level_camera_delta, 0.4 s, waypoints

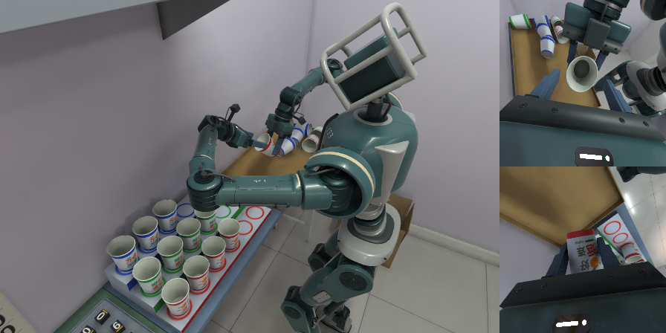R 76 648 979, -31 93 -17, 49 0 -87, 52. L 20 592 947, 74 52 43, 53 -4 -85, 82. Base. Camera 1703, 0 60 80, 100 1 0

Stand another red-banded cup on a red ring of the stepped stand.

R500500501499500500499 L525518517499503495500
